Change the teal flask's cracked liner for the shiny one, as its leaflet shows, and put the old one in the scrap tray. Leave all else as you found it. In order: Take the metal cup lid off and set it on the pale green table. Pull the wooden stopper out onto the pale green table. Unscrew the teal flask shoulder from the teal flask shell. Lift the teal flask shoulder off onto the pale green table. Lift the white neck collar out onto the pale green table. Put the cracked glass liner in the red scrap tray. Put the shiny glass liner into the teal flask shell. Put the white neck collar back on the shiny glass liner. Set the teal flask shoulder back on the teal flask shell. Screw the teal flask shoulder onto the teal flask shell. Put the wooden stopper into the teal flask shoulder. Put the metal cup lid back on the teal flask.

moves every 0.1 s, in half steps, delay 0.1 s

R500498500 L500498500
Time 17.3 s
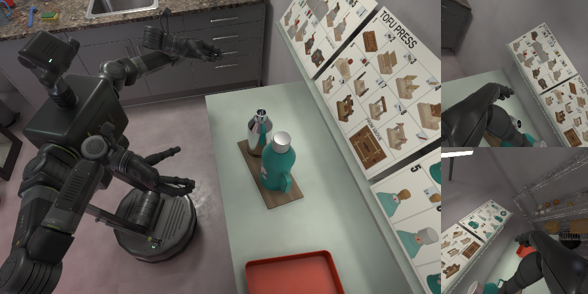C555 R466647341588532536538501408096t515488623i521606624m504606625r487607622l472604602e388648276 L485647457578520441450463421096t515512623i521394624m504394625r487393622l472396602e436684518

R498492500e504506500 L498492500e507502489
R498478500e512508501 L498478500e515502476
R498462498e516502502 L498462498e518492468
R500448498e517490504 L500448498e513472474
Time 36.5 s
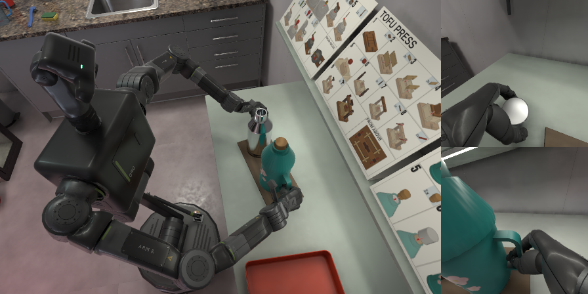C555 R549738367488571569598500518000t515549622i524547625m506551626r490543555l477542551e470682284 L536749466542586473446500416062t516492624i525416625m507414625r490457556l478458551e440673491

Lm500499500r500502507l501502506
Lt500499500l500501503
L493484502r500499503
L483464510r500500502l500500502
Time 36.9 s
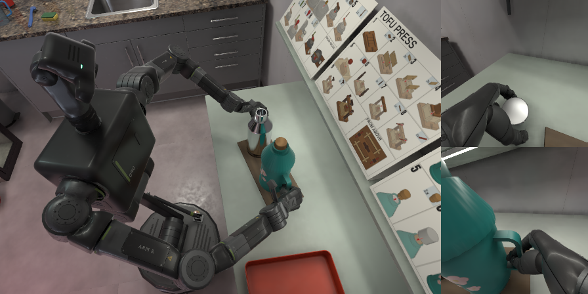C555 R549738367488571569598500518000t515549622i524547625m506551626r490543555l477542551e470682284 L536749466542586473446500416069t515495624i524412625m507411625r490459563l478460556e440672491

L478444513500502500500r500500502
L478430511500508500500
L490416499500514500500r500501501l501500501
L509404484501518502500l501500501
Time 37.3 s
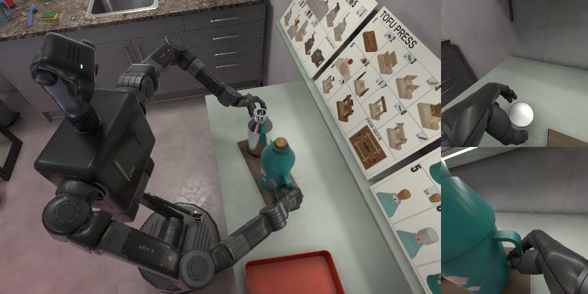C555 R549738367488571569598500518000t515549622i524547625m506551626r490543555l477542551e470682284 L532738469542586472444500417068t515495624i524412625m507412625r490459565l478460558e439656495

L525396467501518502500
L535398455502518501500l500501501
L537400448500520500500
L536404443500520500500
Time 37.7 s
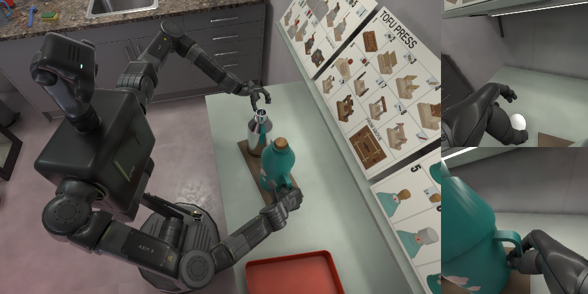C555 R549738367488571569598500518000t515549622i524547625m506551626r490543555l477542551e470682284 L537719462537587468434500425068t515495624i524412625m507412625r490460566l479461559e440649496

L535406439500518500500
L534410435500518500500
L532412428500520500500
L529416423500520500500
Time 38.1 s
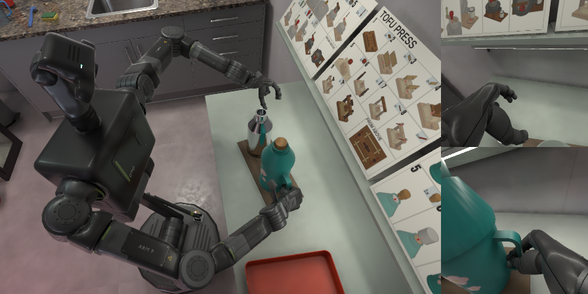C555 R549738367488571569598500518000t515549622i524547625m506551626r490543555l477542551e470682284 L544701450532587463425500434068t515495624i524412625m507412625r490460566l479461559e444659493

L524420417500518500500
L519424412500518500500
L515430407500518500500
L508436401500520500500
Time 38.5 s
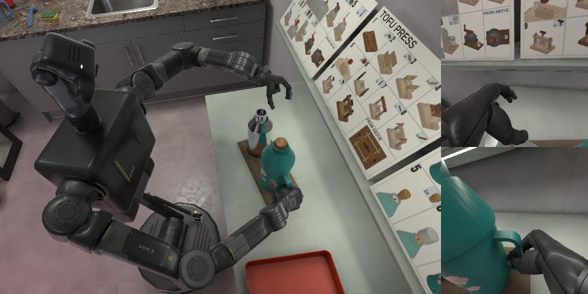C555 R549738367488571569598500518000t515549622i524547625m506551626r490543555l477542551e470682284 L549686433527587459417500444068t515495624i524412625m507412625r490460566l479461559e458670485

L501446397502518501500
L493454393506518502500e576508442
L486466389508518502500e572502439
L476478388509518505500
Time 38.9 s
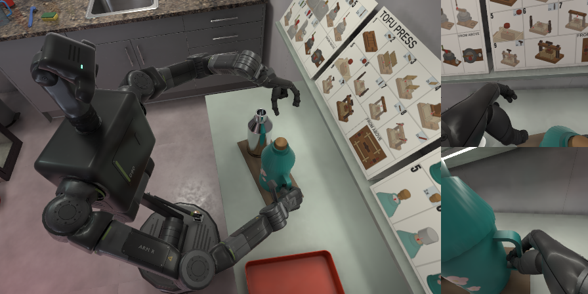C555 R549738367488571569598500518000t515549622i524547625m506551626r490543555l477542551e471682283 L549676413521589459411500455068t515495624i524412625m507412625r490460566l479461559e473672473

L469492392513518506500
L463504399515518506500
L466518417514518504500
L475530438508518502500
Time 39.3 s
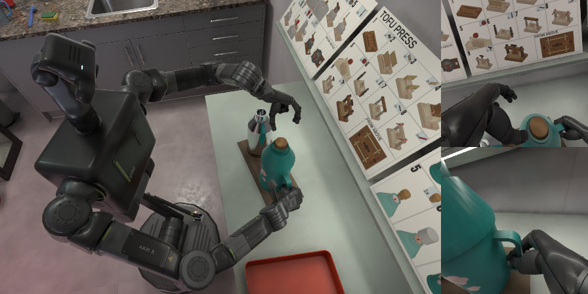C555 R549738367488571569598500518000t515549622i524547625m506551626r490543555l477542551e471682284 L543676393513593465406500466068t515495624i524412625m507412625r490460566l479461559e484673461

L486540459504516501500
L495542474502510501500
L500532485500506500500
L500516492
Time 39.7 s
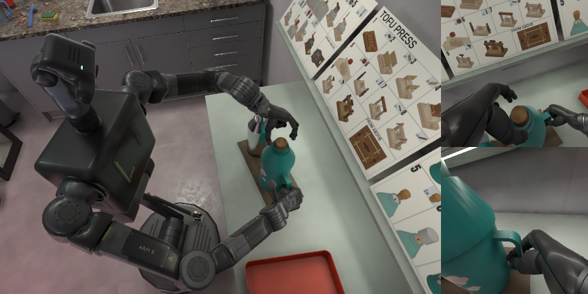C555 R549738367488571569598500518000t515549622i524547625m506551626r490543555l477542551e471682284 L541684385509594467403500475068t515495624i524412625m507412625r490460566l479461559e483677458

L499502498500500500500
hold
hold
hold
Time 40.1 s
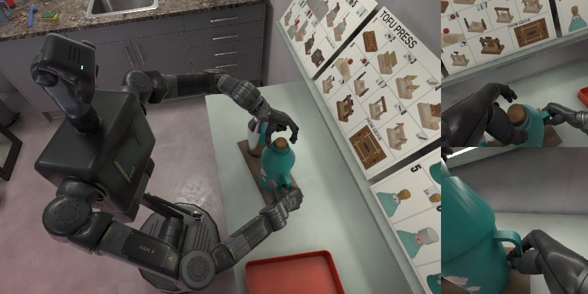C555 R549738367488571569598500518000t515549622i524547625m506551626r490543555l477542551e471682284 L541685385509594466403500475068t515495624i524412625m507412625r490460566l479461559e483677458

Lt500495500i500505500m499505500
hold
Lt500495500i500505500m500505500
Lt499496500i500505500m500505500
Lt499496500i500505500m500505500
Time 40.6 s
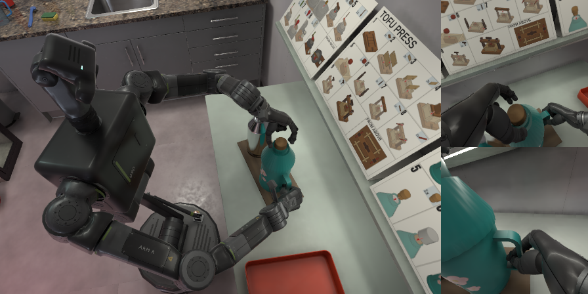C555 R549738367488571569598500518000t515549622i524547625m506551626r490543555l477542551e471682284 L541685385509594466403500475056t515489624i524418625m506418625r490460566l479461559e483677458

Lt500496500i500505500m500505500
Lt500496500i500505500m500505500
Lt500496500i500505500m500505500
Lt500496500i500505500m500505500
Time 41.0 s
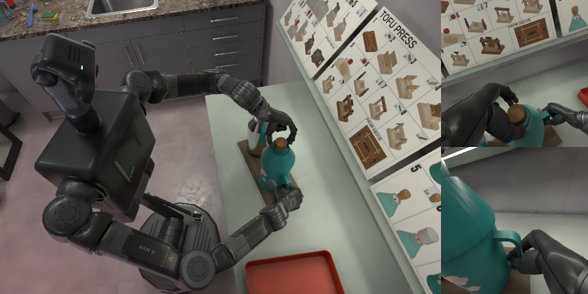C555 R549738367488571569598500518000t515549622i524547625m506551626r490543555l477542551e471682284 L541685385509594466403500475045t515485624i524425625m506424625r490460566l479461559e483677458

Lt500496500i500505500m501500500
Lt500496500i500505500m500499500
Lt500496500i500505500m500499500
L497498497t500495500i500501500
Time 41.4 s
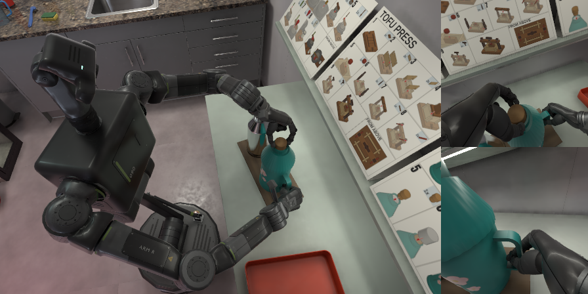C555 R549738367488571569598500518000t515549622i524547625m506551626r490543555l477542551e471682284 L541685385509594466403500475039t515481625i524429626m506424625r490460566l479461559e483677458

Lt500497499i500502499m500502499
Lt501493499i499505499m500505499r500499498l500499498
Lt501489497i499508498m500507498r500500497l501500497
L497486497t501488498r500500497l501499497
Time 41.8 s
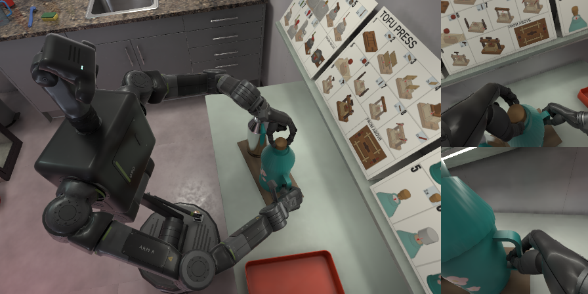C555 R549738367488571569598500518000t515549622i524547625m506551626r490543555l477542551e471682284 L541685385509594466403500475036t515479624i524429625m507425625r490460564l479461558e483677458

L497462497t501488498i499509498m500507499r500500497l501499497
L495440497500504500500t501487497i499509498m500504499r500500497
L489432493500508500500r500500497l500500498e520464493
L476442481500510500500r500500497l500500498
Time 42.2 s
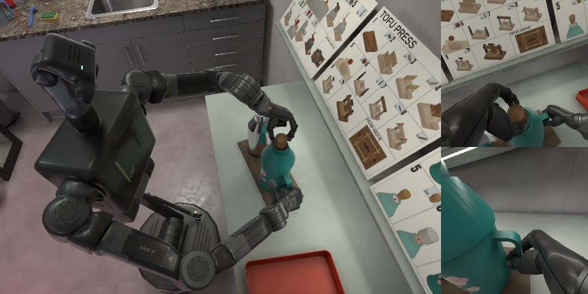C555 R549738367488571569598500518000t515549622i524547625m506551626r490543555l477542551e471682284 L541676384508594466403500478035t514478624i524430625m507427625r490460560l479460555e486673457

L459462468500510500500t502487498i499509498m499504499l500500498
L443492456500510500500r500499497l500499498
L433524449500510500500
L431552447500512500500l500499499
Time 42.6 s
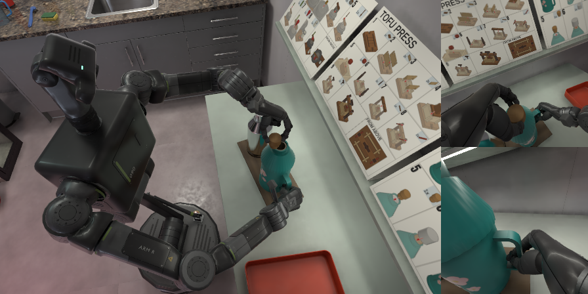C555 R549738367488571569598500518000t515549622i524547625m506551626r490543555l477542551e471682283 L531674377506594466401500484035t515478624i524430625m506427625r490459557l479459552e488673454

L433572449500512500500r499499499l500499499
L438586452500512500500
L443594458500510500500
L448596461500512500500t502486497r500498499
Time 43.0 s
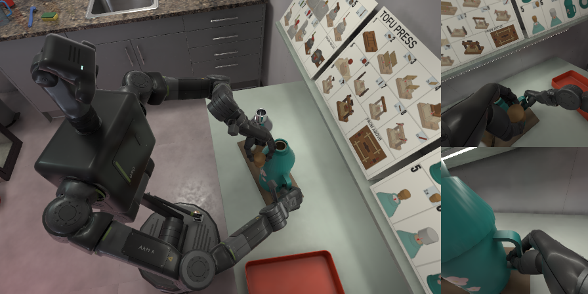C555 R549738367488571569598500518000t515549622i524547625m506551626r490543555l477542551e471682284 L519690368503594465400500492035t515478624i524430625m506427625r490458556l478458551e484683452

L454598465500510500500e466548503
L455600465500512500500e464546505
L459604468500510500500e462546504
L462606471500510500500e460546504
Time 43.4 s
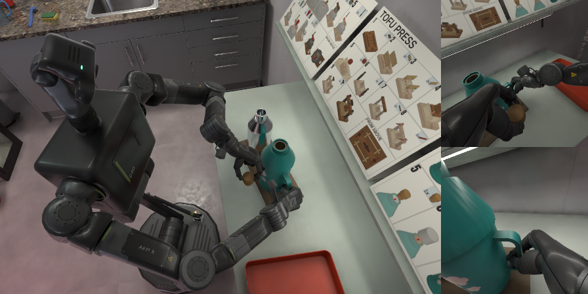C555 R549738367488571569598500518000t515549622i524547625m506551626r490543555l477542551e471682284 L510710361500594465400500500035t515478624i524430625m506427625r490457556l478458551e477692452

L464606474500510500500e460542504
L467606475500512500500
L471606478500512500500
L477594484500512500500
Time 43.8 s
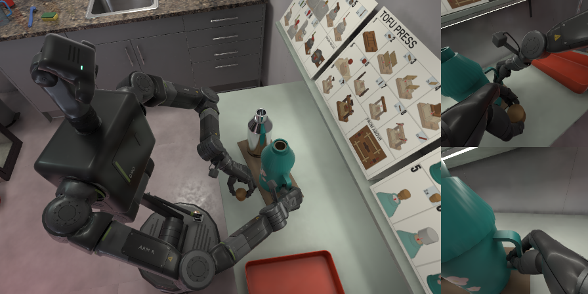C555 R549738367488571569598500518000t515549622i524547625m506551626r490543555l477542551e471682284 L504732356497594466400500507035t515478624i524430625m506427625r490457556l478458551e469701452

L486576490500512500500
L493556496500510500500e486506507
L498542499e492504506
L500524500e495504503
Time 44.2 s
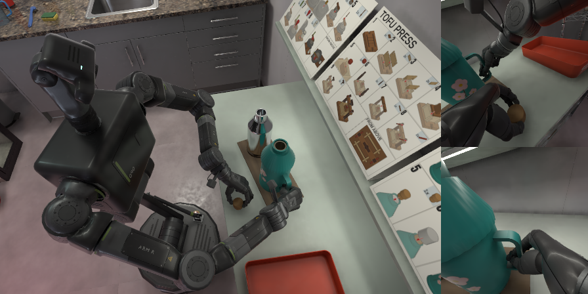C555 R549738367488571569598500518000t515549622i524547625m506551626r490543555l477542551e471682284 L502745355495594466401500514035t515478624i524430625m506427625r490457556l478458551e465703453

L498510499e496504501
Le498500499
hold
hold
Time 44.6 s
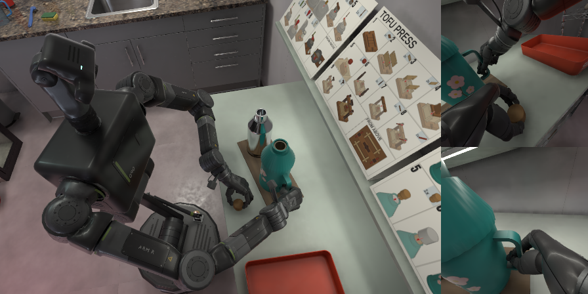C555 R549738367488571569598500518000t515549622i524547625m506551626r490543555l477542551e471682284 L502746355495594466401500514035t515478624i524430625m506427625r490457556l478458551e465703453

Lt502490498i499507498m500503499
Lt501497500i500503500m500501500
Lt500501500i500499500m500499500
Lt500501500i500499500
Lt500502500i500498500m500498500
Lt500502500i500498500m500497500
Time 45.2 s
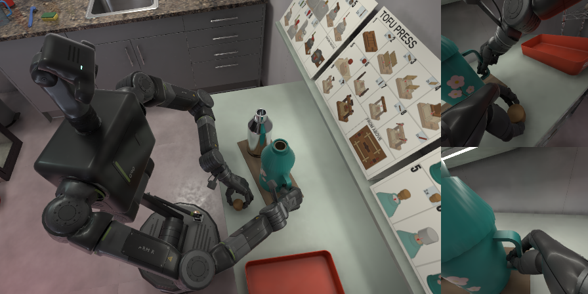C555 R549738367488571569598500518000t515549622i524547625m506551626r490543555l477542551e471682284 L502746355495594466401500514039t515480624i524428625m506426625r490457556l478458551e465703453

Lt500505500i500493500m500494500r500501501l500501501
Lt500510500i500488500m500489500r500501502l500500503
Lt500511500i499487500m500489500r500502506l500501503
Lm500493501r500501504l501502506
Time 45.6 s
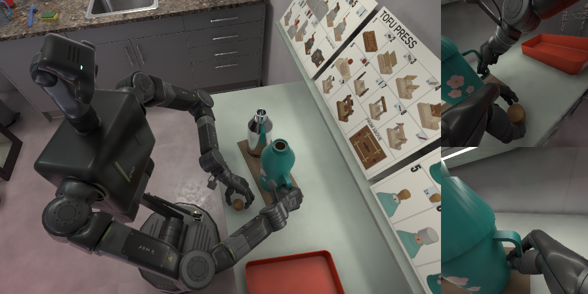C555 R549738367488571569598500518000t515549622i524547625m506551626r490543555l477542551e471682284 L502746355495594466401500514059t515489624i524416626m506415625r490458558l478459553e465703453

Lr500501507
Lt500502500i500499500r500501505l500500503
L498494499r500501503l500500502
L500476506501508498500r500500502
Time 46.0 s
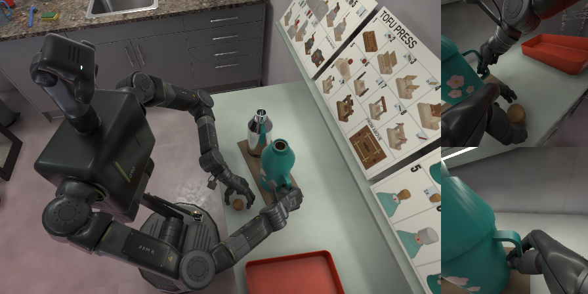C555 R549738367488571569598500518000t515549622i524547625m506551626r490543555l477542551e471682284 L502746355495594466401500514066t515494624i524413626m506412626r490460565l478460558e465703453

L502452515501518498500r500500501
L504424516500542500500
L505408512502562501500
L510394515502576499500
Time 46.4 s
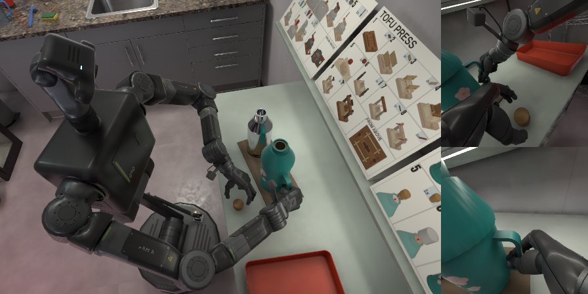C555 R549738367488571569598500518000t515549622i524547625m506551626r490543555l477542551e471682284 L503734358487594469407500538066t515494624i524413626m506412626r490460566l478461559e471693460

L513388520505582497500
L518388527505582497500
L521388530505582495500
L528392536504582493500
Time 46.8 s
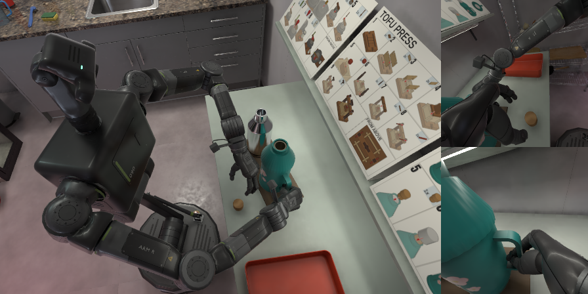C555 R549738367488571569598500518000t515549622i524547625m506551626r490543555l477542551e471682284 L506713364476596483441499581066t515494624i524413626m506412626r490460566l478461559e479672466

L533396540503584490500
L542402544503584488500
L548408546502584486500
L558418547501582482500
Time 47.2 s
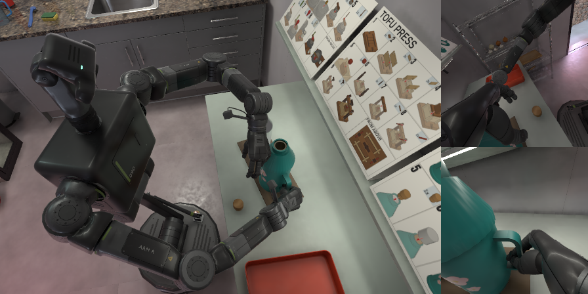C555 R549738367488571569598500518000t515549622i524547625m506551626r490543555l477542551e471682284 L515694374479598498493500600066t515494624i524413626m506412626r490460566l478461559e486663463

L569428545499582481500
L582442543495584480500
L587456538493584480500
L582478528492582483500e548460407
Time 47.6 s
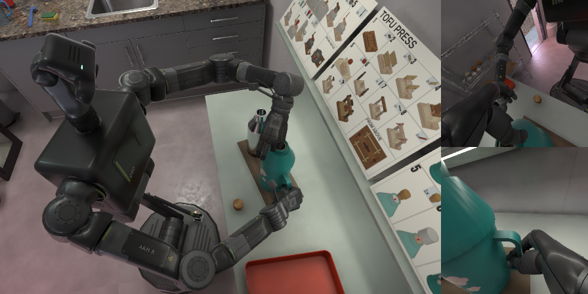C555 R549738367488571569598500518000t515549622i524547625m506551626r490543555l477542551e471682284 L531682382493600502547501588066t515494624i524413626m506412626r490460566l478461559e494657450

L568498516493582488500e537454406
L542520507496580493500e532454411
R496496499 L518530501499572496500e522460425
L502538499501550498500e513476452
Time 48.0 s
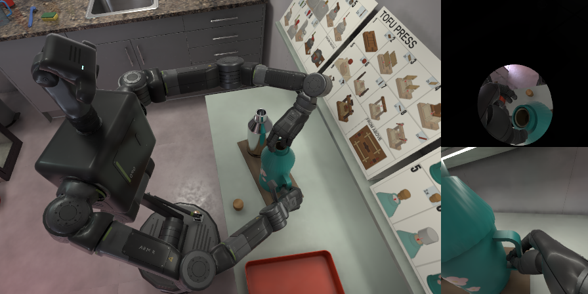C555 R549738367488571569598500518000t515549622i524547625m506551626r490543555l477542551e471682283 L541685385499600499585501552066t515494624i524413626m506412626r490460566l478461559e500649434

L498536499501526498500e507496475
L498524501e503504490
hold
hold
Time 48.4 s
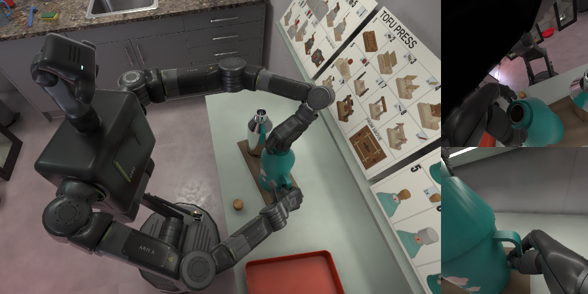C555 R549738367488571569598500518000t515549622i524547625m506551626r490543555l477542551e471682283 L541690385500600499591500542066t515494624i524413626m506412626r490460566l478461559e501648432

L497498497
hold
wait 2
Lt500497500i500502500m500503500
Lt500495500i500504500m500505500
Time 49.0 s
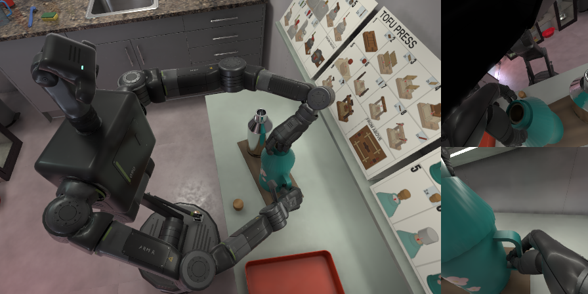C555 R549738367488571569598500518000t515549622i524547625m506551626r490543555l477542551e471682283 L541690385500600499591500542065t515494624i524413626m506413626r490460566l478461559e501648431

Lt500495500i500504500m500505500
Lt500495500i500505500m500505500
Lt500496500i500505500m500505500
Lt500496500i500505500m500506500
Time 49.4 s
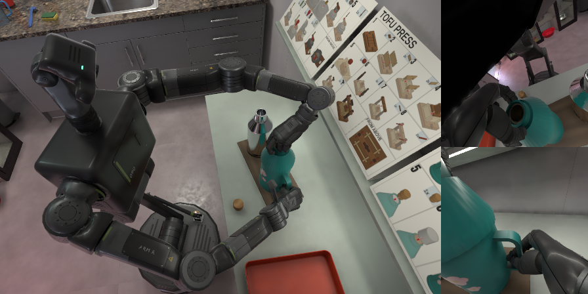C555 R549738367488571569598500518000t515549622i524547625m506551626r490543555l477542551e471682283 L541690385500600499591500542054t515488624i524419626m506420626r490460566l478461559e501648431

Lt500501500i500505500m500506500
Lt500499500i500501500m500501499
Lt501485498i499506499m500507498r500500499l501500499
Lt502469494i499513498m500513496r500500497l501500497
L498498499500498500500t503460489i498519496m500519494
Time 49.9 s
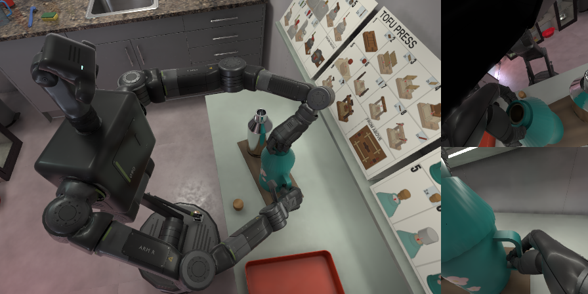C555 R549738367488571569598500518000t515549622i524547625m506551626r490543555l477542551e471682283 L541691385500600499591500542049t515486624i524422625m506422625r490460565l479461558e501648431

L496496499500486500500t503462489r500500497
L496496499500470500500t503461488i498521495m500521493r500500497l500500498
L496494499500462500500l500500498
L496494499500454500500t506462489r500500497l500499498
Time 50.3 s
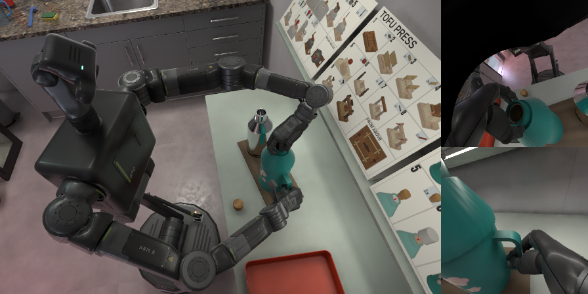C555 R549738367488571569598500518000t515549622i524548625m506551626r490543555l477542551e471682283 L541691385500600500583500556047t511485624i525423625m507422625r490460561l479460555e500649436

Rt501508497i497494498m499492496 L498494499501428498500t509462489i497520496m499522493r500500497l501499498e479508569
Rt502511495i497492497m499491495r500500501 L498494499501400498500t513461488l500499498
Rt502513494i497491496m499490494 L498494501500384500500r500499498l500499498e453504607
Rt503515493i496490496m500489494 L498496501498380499500
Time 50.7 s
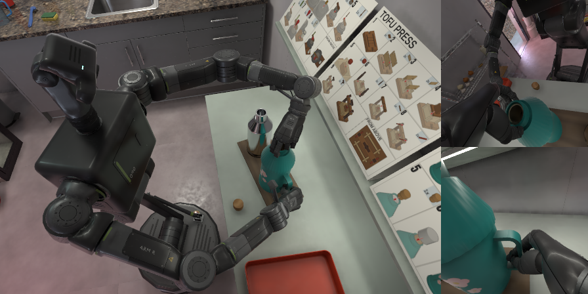C555 R549738367487571569598500518000t515550622i525547625m505550625r490543556l477542551e471682284 L541690385500600501538499593048t515485624i525423625m506422625r490460558l479459552e494651452

Rt502513494i496492497m500490495 L498494499498384499500
Rt501506498i498496499m500494497r500500499 L497496497498388499500t505461488m500520494r499499499l500499499e454478571
L497496497500394500500
L497494497501400498500
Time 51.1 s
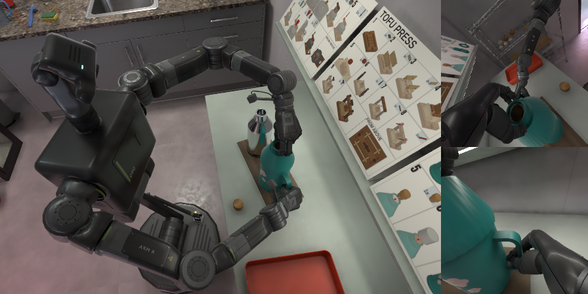C555 R549738367487571569598500518000t515550622i524547625m506550626r490543556l477542551e471682283 L541690385499600500464499593048t517485624i524422625m506423625r490458557l478458551e485648467

Rt501506497i497495498 L497494497501404498500t503461488r500499499
Rt500499501i499500500m500498499r500500501 L497494497499404498500e498496499
Rt501505498i498495498m500494497r500499502l501499502 L497494497499404498500
Rr500500501l501499501 L499496496500398500500
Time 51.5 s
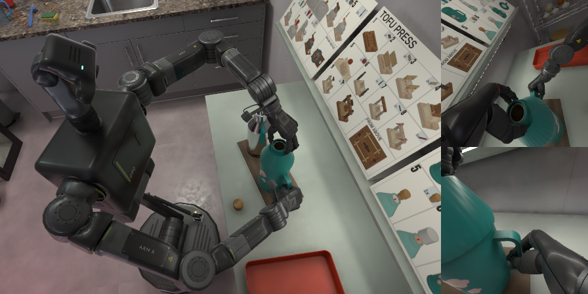C555 R549738367488571569598500518000t515550623i524548625m506551626r490543556l478542551e471682283 L541690385500600500415500552048t517485624i524422625m506423625r490458556l478458551e484646468

Rt500497501i499500500m500498499r500500501l501499501 L499496496500388500500
Rt501506497i497494497m499493496 L499494496500382500500e551488425
Rt501509496i497492497m499491496r500500499l500500499 L499494498502380499500
Rt502512494i497491496m499490494l500501499 L499496498502380501500e552490400
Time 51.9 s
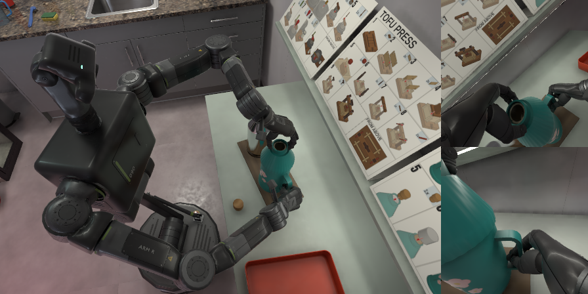C555 R549738367487571569598500518000t515550622i524548625m506551626r490543557l478541552e471682283 L541690385500600499402499479048t517485624i524422625m506423625r490458556l478458551e492644456

Rt502514493i496490496m499489494 L497496497502380501500e544472396
Rt502516492i496490495m499489493 L497496497502382501500e534440397
Rt503518491i496489495m500488493 L496496499504380501500e523424397
Rt503512495i497492497m503492496r500501498l500501498 L498496499503380503500e516430394
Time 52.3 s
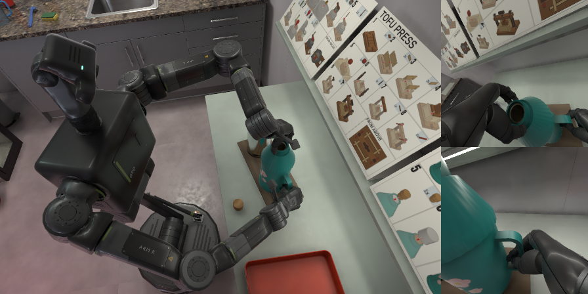C555 R549738367488571569598500518000t515552621i525545624m504546623r490543556l478542551e471682283 L541690385501600499448499415048t516485624i524422625m506423625r490458556l478458551e499635436

Rl500501499 L499496498501380502500e506434400
Rt498503499i495494498m499497499 L499496498501380502500e498446406
Rt499503499i496494498l501499500 L498494499500384500500e497458412
Rr500500501l501499501 L498494499500416500500e496476439
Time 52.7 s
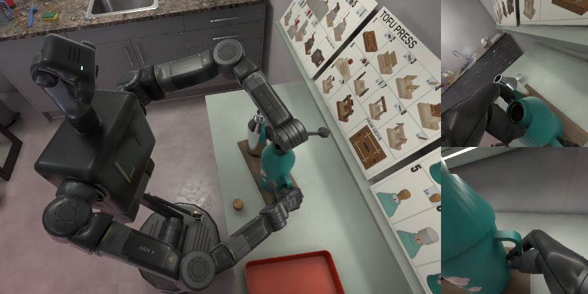C555 R549738367487571569598500518000t516552622i525549625m506546624r490543555l478543550e471682283 L541690385500600500525500403048t516485624i524422625m506423625r490458556l478458551e500625418

Ri497493497 L498494499500460500500
Lt503461488r500499499
Rt500504498
hold
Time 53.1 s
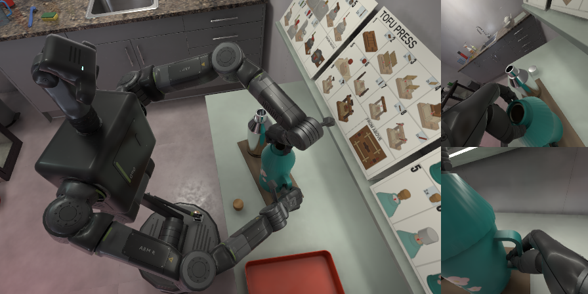C555 R549738367487571569598500518000t516551622i525548625m506546624r490543556l478542551e471682283 L541690385500600500542500409048t516485624i524422625m506423626r490457556l478458551e499623415

Ri497494498 Lt502475495i498513498m500513497
Lt500496500i500502500m500502500
Lt500501500i500499500m500499500
Rt499493502i499502500m501504501r500499502l501499501 Lt500501500i500498500m500499500
Rr500498505l501498504 Lt500501500i500498500m500498500
Rt499494502i499500500m501503501r500498506l501498505 Lt500501500i500498500m500498500
